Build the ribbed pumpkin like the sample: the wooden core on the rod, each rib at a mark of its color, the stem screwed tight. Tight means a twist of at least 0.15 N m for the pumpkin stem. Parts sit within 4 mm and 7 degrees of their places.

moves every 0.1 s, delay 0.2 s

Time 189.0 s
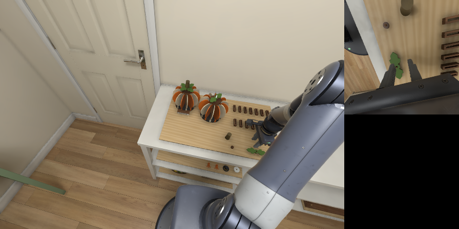C552 R613674337500600500516500599032e585545301

R506504492499503500500
R503502496
hold
hold
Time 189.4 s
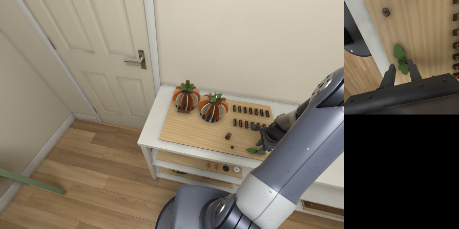C552 R617677333500600500522500598032e588546300

hold
hold
hold
R499500500
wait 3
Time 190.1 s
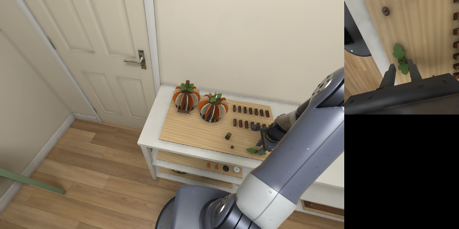C552 R616677333500600499522501598032e588546300

R500504499
R500509499501500500500
R500514499
R500516499
R500512499
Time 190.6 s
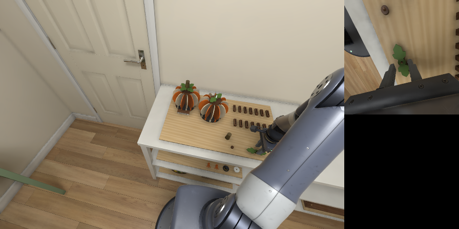C552 R616682333500600500522500598032e590548302

R500507499500500499486
R500503499
R500502500
hold
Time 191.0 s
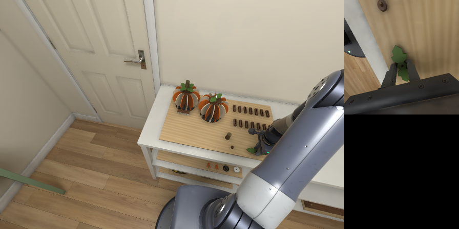C552 R617685333500600500522500598022e591551304

hold
R500500500500500500496
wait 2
R500499499
R500493499
R499485500
R498472501501501500500
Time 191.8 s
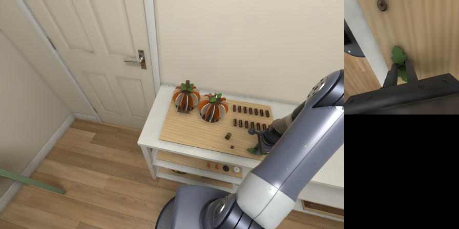C552 R617684333500600500522500598021e591550303

R496462504500502500500
R487457513500506500500
R477460524500511501500
R468467534500516501500
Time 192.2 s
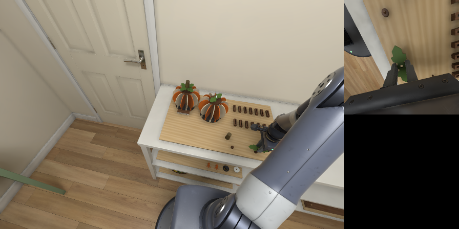C552 R614669336501600500526499597021e583542297

R462472542500519501500
R459475544500520500500
R460475544501521500500
R459474545501521501500
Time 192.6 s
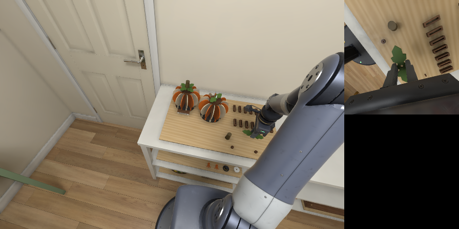C552 R601658350501600500547500588021e571538299

R459475544501521501500
R460476543500520501500
R462477541500519501500
R466482537501516501500
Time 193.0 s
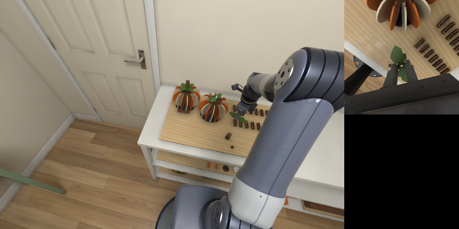C552 R584647369501600500572499570021e562539305

R469487533501512500500
R474494527500507500500
R480500521500504500500
R486502515
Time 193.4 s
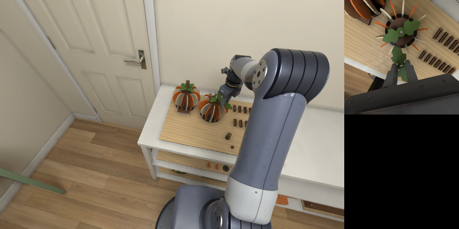C552 R569640384501600500585499553021e556544311

R492502508
R496500503
hold
hold
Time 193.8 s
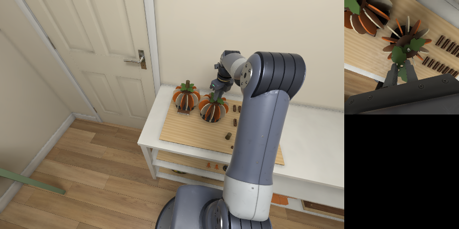C552 R564641390501600499586499551021e555546315

hold
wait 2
R502499498
hold
hold
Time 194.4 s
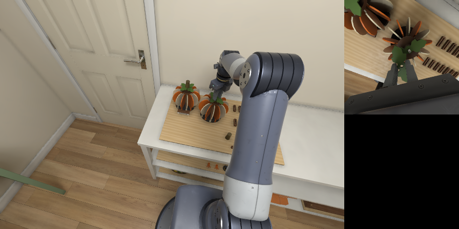C552 R564641390501600500586499551021e555546315

hold
R502499504
R504500510
R507501517
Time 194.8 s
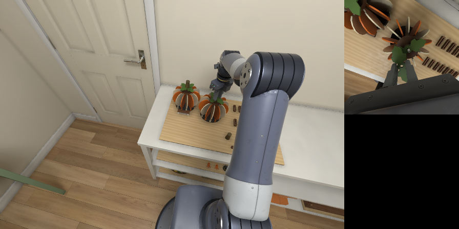C552 R564641391501600500586499551021e555547315

R507501520
R505503514
R502504506
R501502501
